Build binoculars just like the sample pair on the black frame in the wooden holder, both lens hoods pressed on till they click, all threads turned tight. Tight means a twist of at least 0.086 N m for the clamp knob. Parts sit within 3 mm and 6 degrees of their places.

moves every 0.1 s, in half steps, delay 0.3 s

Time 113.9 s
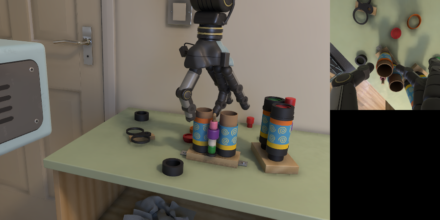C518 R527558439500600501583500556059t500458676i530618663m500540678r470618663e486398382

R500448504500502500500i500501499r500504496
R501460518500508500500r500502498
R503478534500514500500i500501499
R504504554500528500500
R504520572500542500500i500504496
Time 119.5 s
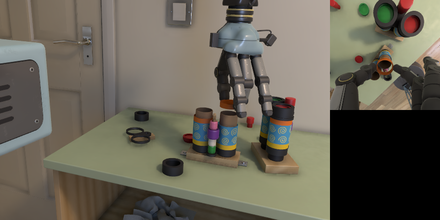C518 R543548433500600501528501404044t500465676i530606671m500532678r470605671e470399391

Ri500500499
Ri500500499
R500504498502500500500i500499500
R500508498504500502500i500498501
R500510498
R500510498
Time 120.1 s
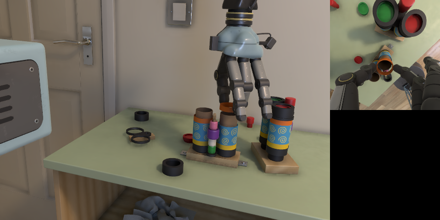C518 R543550433500600501528501404044t500465676i530607670m500532678r470605671e471400391

R498512500
R498514500
R500520500
R500526500t500504499m500495499
R500524500t500501500m500498500
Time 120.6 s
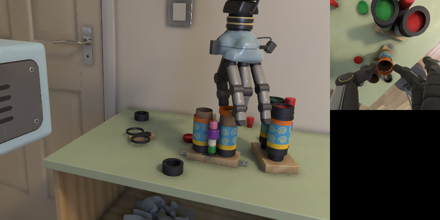C518 R542552433499600503528503404044t500465676i530605671m500532678r470605671e473401391

R500520500t500499500m500501500
hold
Rt500499500m500501500
Rt500499500
R500500498t500497500m500503500
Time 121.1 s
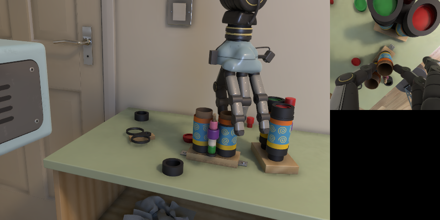C518 R542558433499600503528503404046t500464676i530605671m500533679r470605671e475404393

Rt500493500i500506496m500507500r500506496
Rt500495500i500512492m500505500r500512491
Ri500515490r500515489
Ri500512491r500512491
R500488500i500507494r500508494
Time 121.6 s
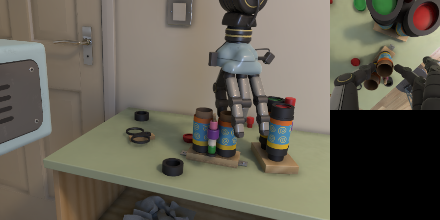C518 R542559433499600503528503404052t500461676i530606670m500537679r470606671e475404393

R500474500i500504496
R500454500t500496500m500504500r500502498
R498440502t500493500i500502499m500507500r500501499
R488438506t500490500m500510500
R476450513t500488500m500511500
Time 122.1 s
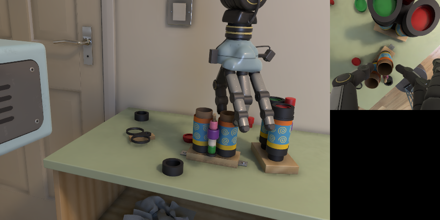C518 R542556433499600503528503404058t500458676i530623658m500540679r470623658e474403392

R457472523498498500500t500488500m500512500
R439492534t500487500m500512500
R423512540500498500500t500488500m500512500
R415524545500496500500t500488499m500511499
R415534547t500488499m500511499
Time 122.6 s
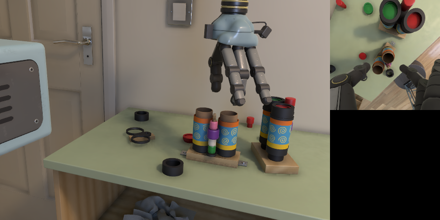C518 R537543435499600503528503404084t500446676i530625657m500553679r470624657e467396388

R413540547498496500500t500487500m500511500
R415544545t500491500m500508500
R417544543500496500500
R419546542500496500500
R419548542500496498500
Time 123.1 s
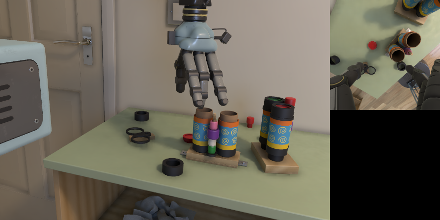C518 R516550446499600502531502405119t500428676i530625657m500571678r470624657e455398393

R419552542
R423556540500496500500
R439558532
R455556523
R472546513
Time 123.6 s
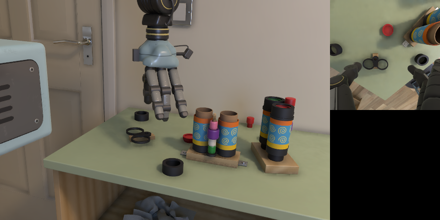C518 R494562457500600501534501406128t500423676i530625657m500575678r470624657e443406401

R490534506
R500520500
hold
hold
hold
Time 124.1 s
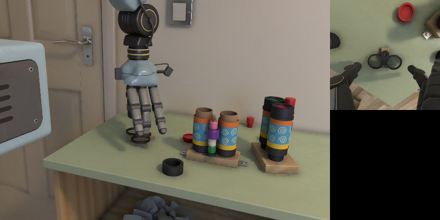C518 R484575463500600500535500406128t500423676i530625657m500575678r470624657e438416408

R498512502
R498524502
R498532500
R500530500t500503500m500499500
R500522498t500506500m500495500
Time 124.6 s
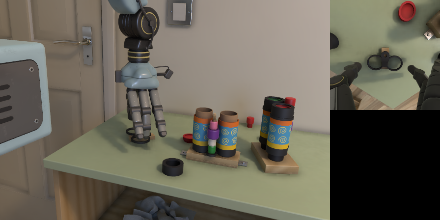C518 R483577463500600501535501406128t500423676i530625657m500575678r470624657e439417408

R500514498
Rm500495500
R502502500m500495500
Rt500502500m500495500
R500500500t500502500m500495500
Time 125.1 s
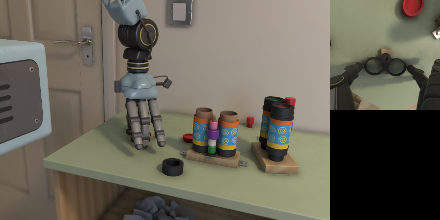C518 R483584463500600501535501406120t500428676i530625657m500571678r470624657e440421411

Rt500499500m500499500
Rt500502501i500499501m500495501r500498501
Rt500506501i500495504m500490501r500493506
Ri500491508m500491501r500493506
Rt500508500m500490500r500492506
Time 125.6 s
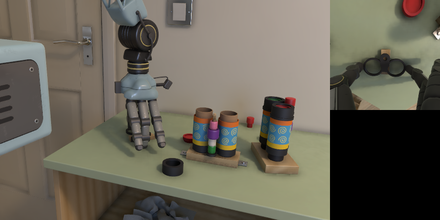C518 R483584463500600501535501406114t500429676i530625657m500566678r470624657e440421411

R500498500i500492506r500492506
R500484500500498500500i500492506r500492506
R502468500500494500500t500506501i500492505r500492505
R504450498500482500500i500493505r500492505
R506440496500466500500i500495503r500492505
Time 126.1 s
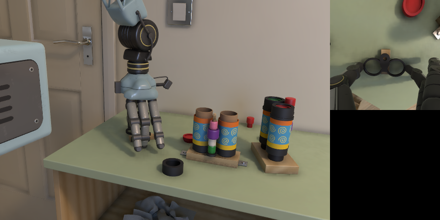C518 R483584463500600501535501406111t500430676i530615665m500565678r470614665e440421411

R508440496500452500500i500496503r500492505
R512450494500442500500i500499501r500492504
R514458494498436500500
R518462491498434500500i500502498
R518462489500432500500r500497501
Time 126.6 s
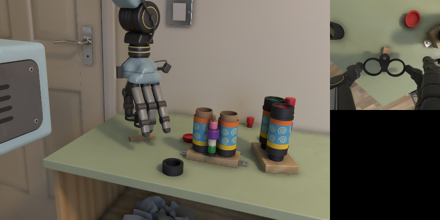C518 R484571462500600501555501417112t500430676i530606672m500565678r470602673e442412405

R522466487500432500500
R526468487500434500500
R526470485498434500500
R527472483498434502500
R529472483500434502500
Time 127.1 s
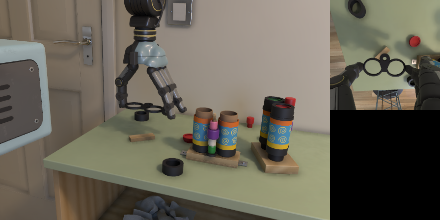C518 R489561460500600501593500464112t500430676i530602674m500565678r470595676e451402397

R531474483500434500500
R531476483500434500500
R531478483500434500500
R533480481498434500500
R533480481498432500500
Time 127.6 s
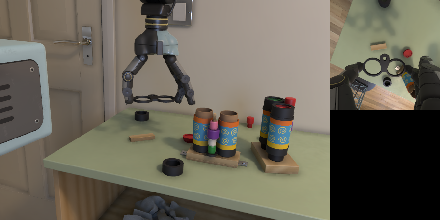C518 R496554456500600501597500524112t500430676i530602674m500565678r470595676e463396390

R533480483500432502500
R535482481500434502500
R535484481500434500500
R533484481500434500500
R533484481500434500500
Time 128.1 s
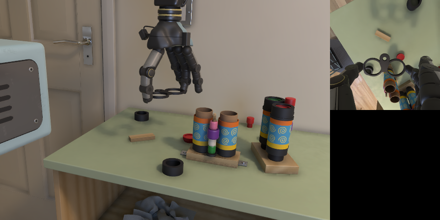C518 R505548452500600501565499576112t500430676i530602674m500565678r470595676e475392382

R535484479500434500500
R535486481500432500500
R535488481500432500500
R537488481498434500500
R537490479498434500500
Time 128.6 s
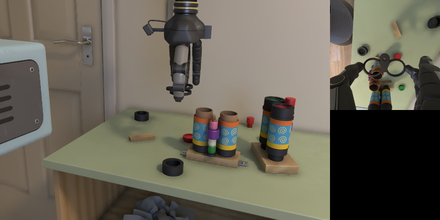C518 R514544447500600501509499600112t500430676i530602674m500565678r470595676e487390373

R535492479500434500500
R537494479500434500500
R537496479500434500500
R537504481500434500500
R537516481500436500500e555520468
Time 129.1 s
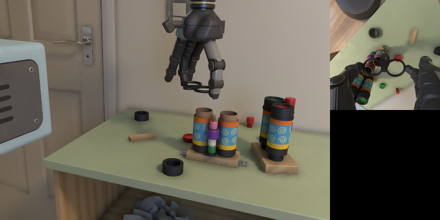C518 R524541441500600501449500586112t500430676i530602674m500565678r470595676e498390364

R531534483500446500500e553530480
R524548485500460500500e542534497
R512546494500478500500e526528507
R504534500500492500500e514520512
R502520500500498500500e504510508
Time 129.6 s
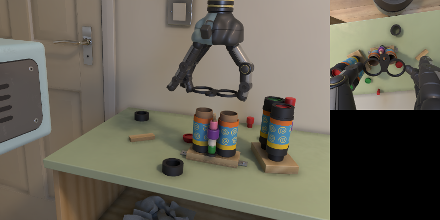C518 R533544436500600501410500544112t500430676i530602674m500565678r470595676e511395357

hold
hold
hold
hold
R498502500
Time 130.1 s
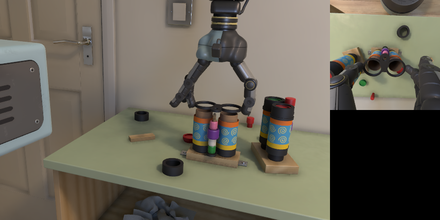C518 R535552436500600500406500534112t500430676i530602674m500565678r470595676e515400358

R498504500498500502500
R498506500
R500510500
R498512500
R498510500
R500510500
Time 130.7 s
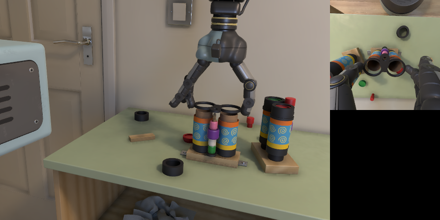C518 R535553436499600500406499534112t500430676i530602674m500565678r470595676e515400359

R500510498
R500510500
R500510500t500505501i500505497m500493501
R500510500t500502500i500502499m500498500
R500510500t500499500i500501500m500501500
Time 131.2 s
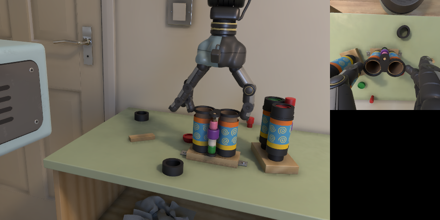C518 R535556436499600500406499534112t500430676i530602674m500565678r470595676e516402360

Ri500499500
Rt500499500
Rt500499500i500497502m500501500
Rt500497500i500501500m500502500r500505497
Ri500502499
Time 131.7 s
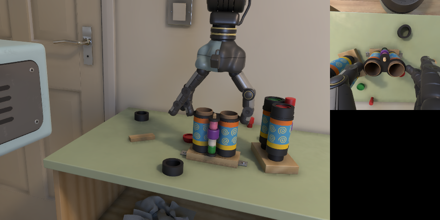C518 R535558436499600500406499534114t500428676i530602674m500566678r470595676e517403361

Rt500497500i500509494m500502500r500510495
R500496500t500497500i500513491m500505500r500513493
R500488500t500497500i500518487m500505500r500515491
R500476500t500497500i500519485m500496500r500520486
R500460500t500501500m500490500
